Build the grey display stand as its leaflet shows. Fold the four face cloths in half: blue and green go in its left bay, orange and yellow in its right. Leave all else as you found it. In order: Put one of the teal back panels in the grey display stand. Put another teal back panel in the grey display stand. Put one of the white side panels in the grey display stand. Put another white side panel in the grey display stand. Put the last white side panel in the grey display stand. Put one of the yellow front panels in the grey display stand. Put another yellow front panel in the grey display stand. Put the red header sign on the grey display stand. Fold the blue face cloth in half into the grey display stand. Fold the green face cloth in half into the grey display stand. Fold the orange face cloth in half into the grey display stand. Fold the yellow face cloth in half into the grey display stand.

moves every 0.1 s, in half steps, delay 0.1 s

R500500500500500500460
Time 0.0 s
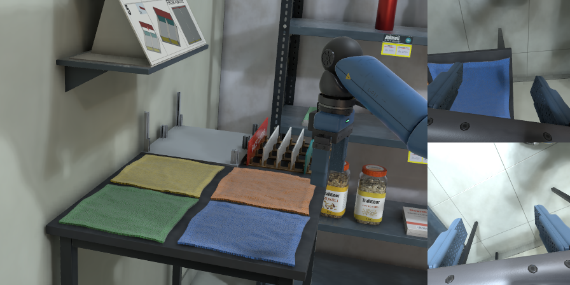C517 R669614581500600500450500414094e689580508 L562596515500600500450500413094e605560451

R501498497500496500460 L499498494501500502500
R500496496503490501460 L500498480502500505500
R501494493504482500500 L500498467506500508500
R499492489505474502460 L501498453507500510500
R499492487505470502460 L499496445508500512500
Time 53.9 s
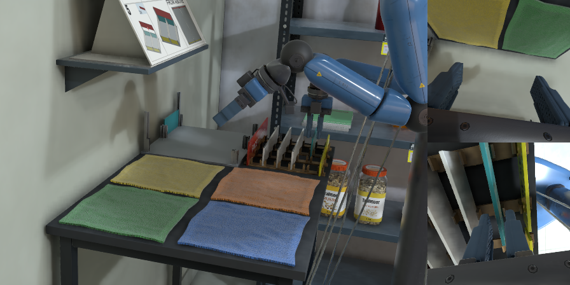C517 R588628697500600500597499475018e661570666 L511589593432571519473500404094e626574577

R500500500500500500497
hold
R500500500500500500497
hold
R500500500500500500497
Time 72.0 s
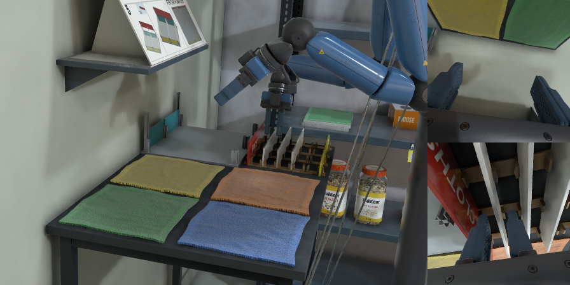C517 R554628694491594467597500474026e631567678 L511576593432571519473500404094e626562577

R501528502502498499500
R501520502
R498510501
hold
hold
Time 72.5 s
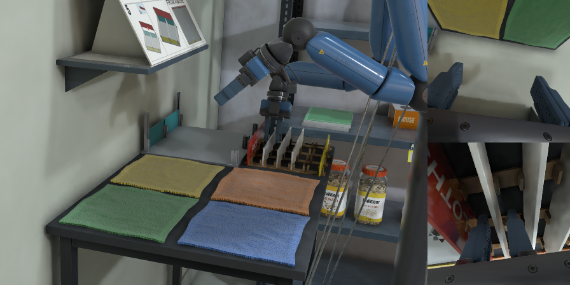C517 R554634694492594467597500475026e630568679 L511576593432571519473500404094e626562577

hold
R502500499500500500494
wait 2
R500498500500500500494
hold
R500500500500500500496
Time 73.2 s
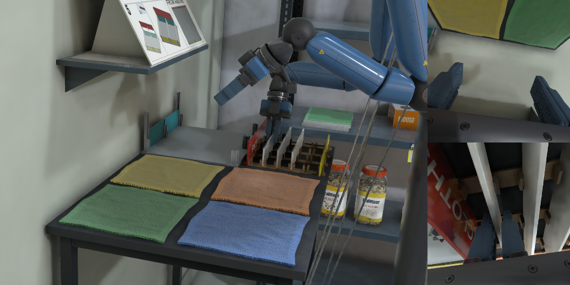C517 R554634694492594467597500475014e630568679 L511576593432571519473500404094e626562577

hold
R500500500500500500497
hold
hold
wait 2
R500484500
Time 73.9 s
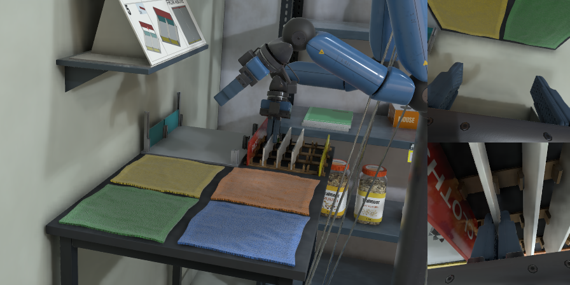C517 R554634694492594467597500475008e630568679 L511576593432571519473500404094e626562577

R500466500
R500446500
R500432500
R497430499
R494436496500502500500
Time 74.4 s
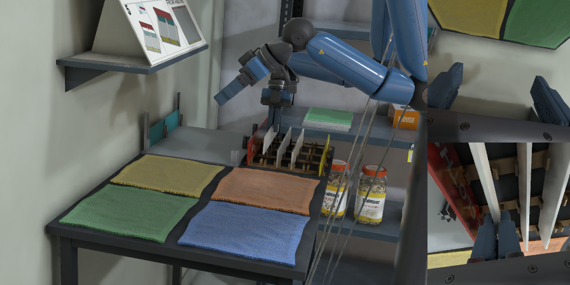C517 R554623694492594467597500475009e631567679 L511576593432571519473500404094e626562577

R484450494500510500500
R473466490500518500500
R466480487500526500500
R458490486500530500500
R456496485500532500500
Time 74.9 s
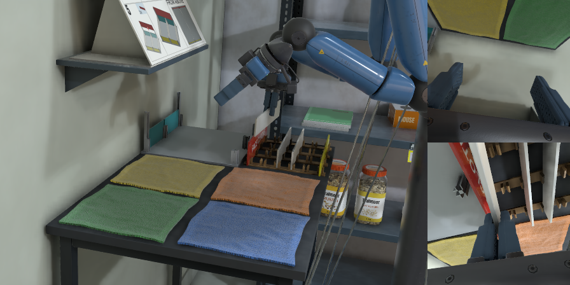C517 R548611692488594469593500463008e629568680 L511576593432571519473500404094e626562577

R455498483498532501500
R453498484498532501500
R454498486500532500500
R456496485501532502500
R456496485501532502500
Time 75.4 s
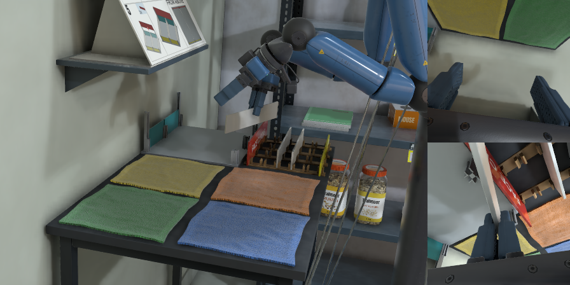C517 R536610688479594474577500436008e624568682 L511576593432571519473500404094e626562577

R456498485500532500500
R455498483500530500500
R457500482500530500500
R459502483498532501500
R460504481499532503500
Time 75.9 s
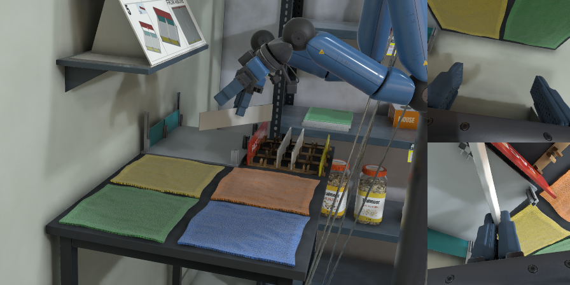C517 R523610683472594482554500416008e618568683 L511576593432571519473500404094e626562577

R460504481501532502500
R460504481500532500500
R460504481500532500500
R459504482500532500500
R459504482500530500500
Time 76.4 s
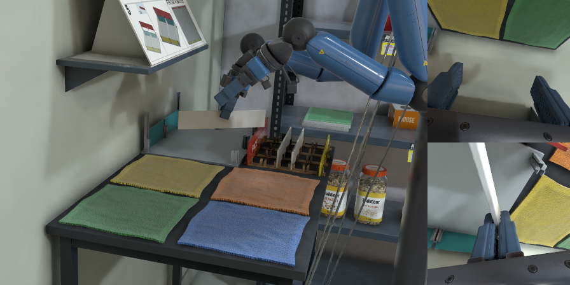C517 R512611678467594492526500403008e610567683 L511576593432571519473500404094e626562577

R460504481500530500500
R461504478498532501500
R460504479498532501500
R460506481500530500500
R459518483500528500500
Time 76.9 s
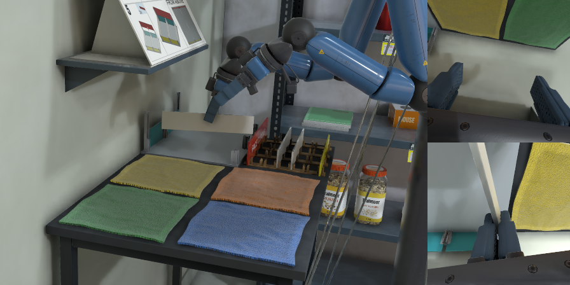C517 R501613672467594501496500400008e599565680 L511576593432571519473500404094e626562577

R458530486501524502500
R465532490501518502500
R475526494500512500500
R489514496
hold
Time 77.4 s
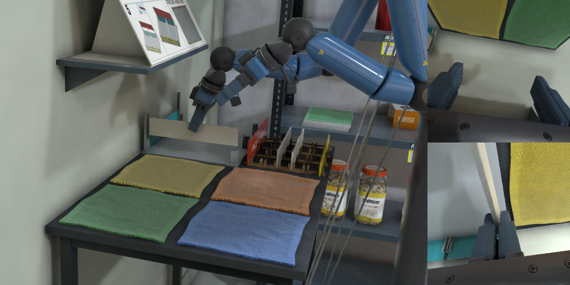C517 R491620669468594509475501403008e589562677 L511576593432571519473500404094e626562577

hold
R501498502
hold
hold
R498502501
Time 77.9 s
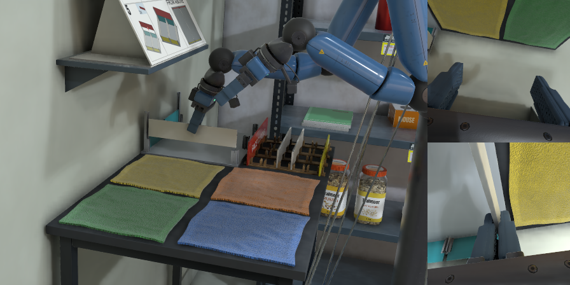C517 R490620669467594509475500403008e588562677 L511576593432571519473500404094e626562577

R495504502
R495504502
R496504502
R498506501
R498508501
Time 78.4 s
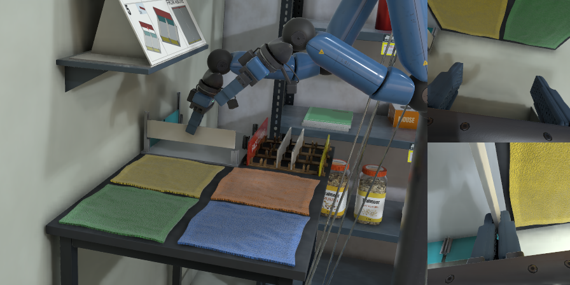C517 R489622669467594509475500403008e587561677 L511576593432571519473500404094e626562577

R500508500
R500510500
R500512500
R500512500
hold
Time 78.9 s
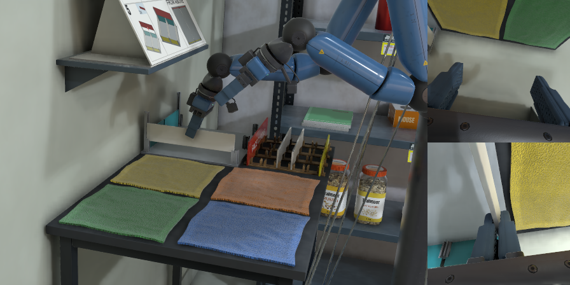C517 R489624669467594509475500403008e587561677 L511576593432571519473500404094e626562577

hold
hold
R500508500
R502518499
R502522499
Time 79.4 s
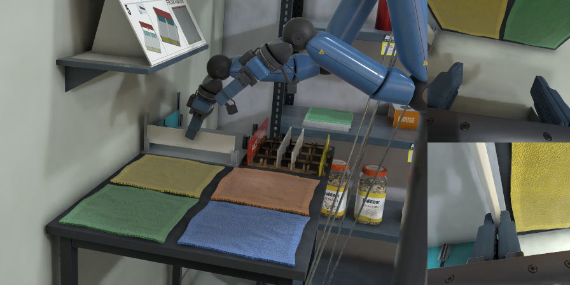C517 R489626669467594509475500403008e587561677 L511576593432571519473500404094e626562577

R500522500
R500520500
R502518499
R502514499
R500510500
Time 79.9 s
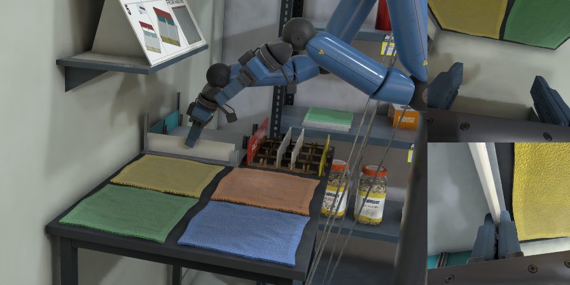C517 R489632669467594509475500403008e586561677 L511576593432571519473500404094e626562577

R500508500
R501510502
R503512501
hold
R503512501499502498500
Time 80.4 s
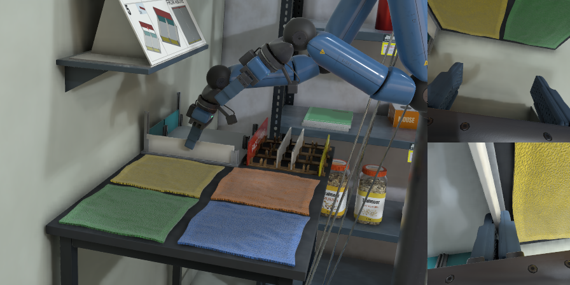C517 R489633669467594509475500403009e585560677 L511576593432570519473500404094e626562577

hold
L498500501
R503512501500500500516
R503508501
R503504501
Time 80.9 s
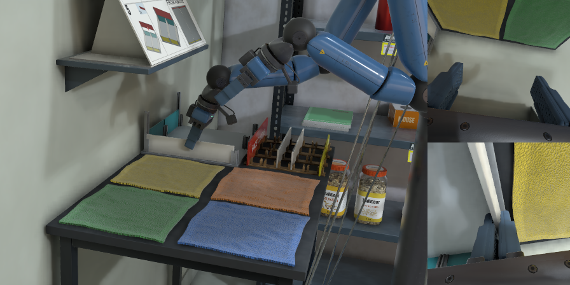C517 R489633669467594509474500403009e585560677 L511576593432570519473500404094e626562577

hold
R500496500
hold
hold
hold
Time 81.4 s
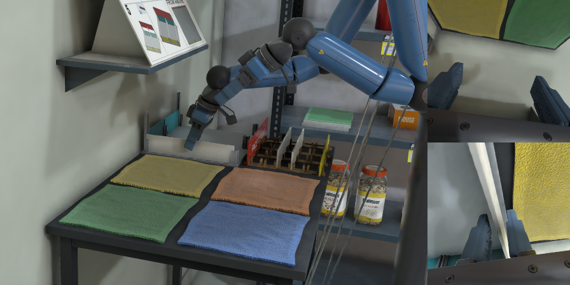C517 R489633669467594509474500403025e585561677 L511576593432571519473500404094e626562577

hold
R504482500
R510462498
R517450499501496497500
R528446503501492497500
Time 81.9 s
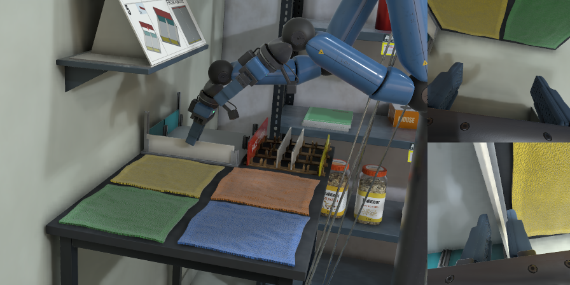C517 R491628669467594508475500403025e588561677 L511576593432571519473500404094e626562577

R535458510502482495500
R541476518505474491500
R541484523507470490500
R541488523507470490500
R543488522504470489500
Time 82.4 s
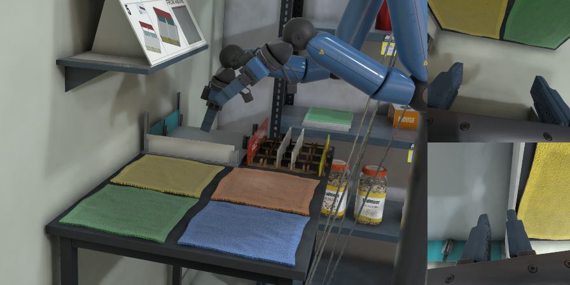C517 R501619673472596506496505400025e596564680 L511576593432571519473500404094e626562577

R545486521504470489500
R545486521507470490500
R543486522507470490500
R544486524505470491500
R544488524505470491500
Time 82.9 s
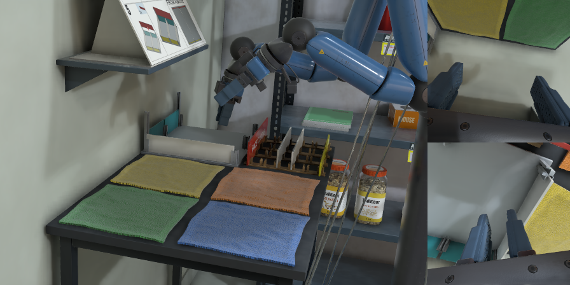C517 R513615679480598503526509404025e604566682 L511576593432570519473500404094e626562577

R543488522507470490500
R544490519506470489500
R546494519505470491500
R549500515503470492500
R550504512501470493500
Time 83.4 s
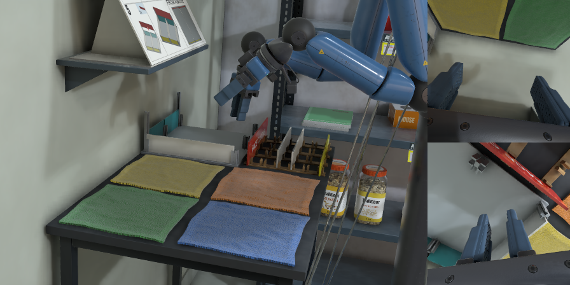C517 R526613685487599503554510416025e612568683 L511576593432571519473500404094e626562577

R549506511500468496500
R549508511500468496500
R549508511501470493500
R549508511501470493500
R549508511502468495500
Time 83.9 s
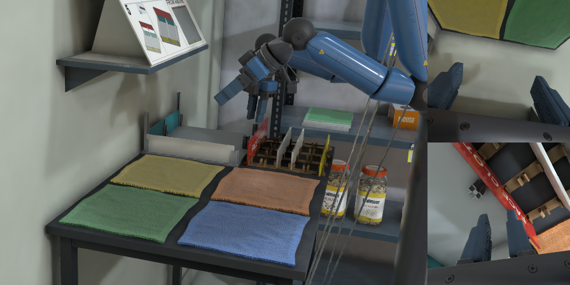C517 R540615688492600501577506436025e622568683 L511576593432571519473500404094e626562577

R549508511502468495500
R549508511501468493500
R550508512499470494500
R550510512500470496500
R550518508502472495500
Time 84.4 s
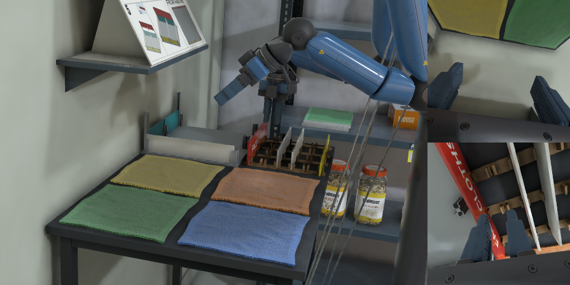C517 R553617691497600499592502462025e633567682 L511576593432571519473500404094e626562577

R547524503502478495500
R539528498
R529530496
R515518495500500500500
R504506498
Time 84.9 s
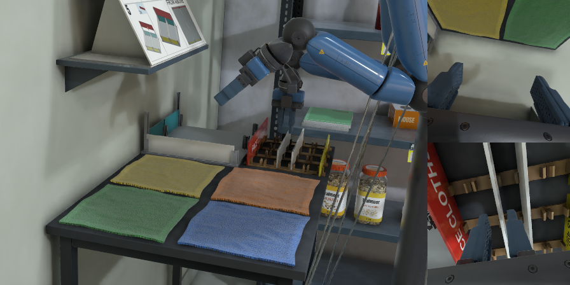C517 R564624692500600500597500474025e643565680 L511576593432570519473500404094e626562577

hold
hold
R500506500
R500514500
R500524500
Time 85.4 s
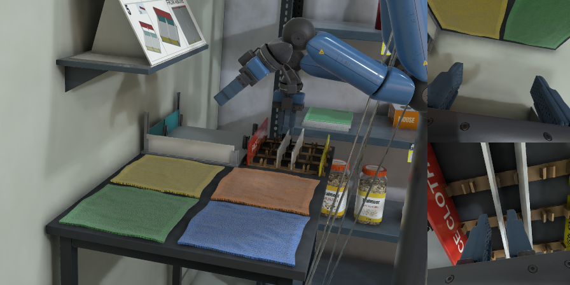C517 R564625691500600500597500474025e643565680 L511576593432571519473500404094e626562577

R500528500
R500524500
R500518500
R500510500
hold
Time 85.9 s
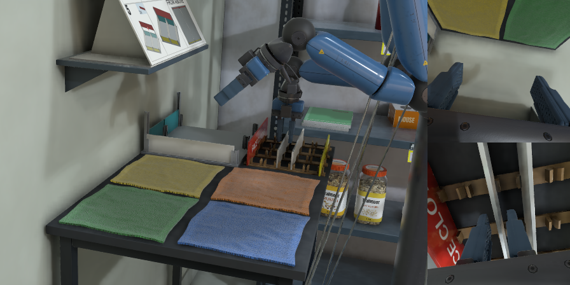C517 R564632692500600500597500474025e643565680 L511576593432571519473500404094e626562577

hold
R500498500500498500494
hold
R500500500
R500500500500500500494
hold
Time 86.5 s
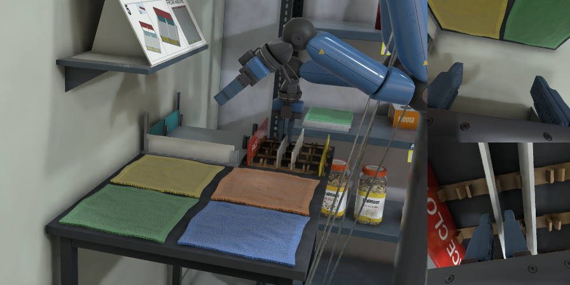C517 R564632692500600500597500475013e643565680 L511576593432571519473500404094e626562577

R500500500500500500496
hold
R500500500500500500497
hold
hold
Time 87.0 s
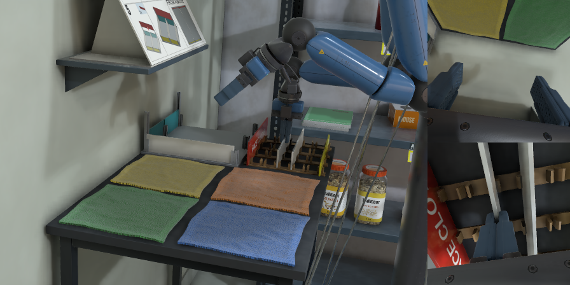C517 R564632692500600500597500475004e643565680 L511576593432571519473500404094e626562577

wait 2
R500482500500500500504
R500464500
R500446500
R500432500
R498428501
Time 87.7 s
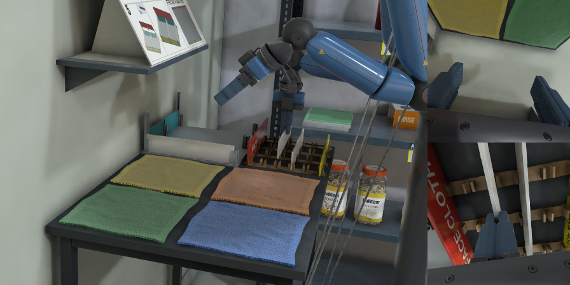C517 R564622692500600500597500475004e643565680 L511576593432571519473500404094e626562577

R492436502499502498500
R482452504499510498500
R472466506500520500500
R463480510500528500500
R455492512500532500500
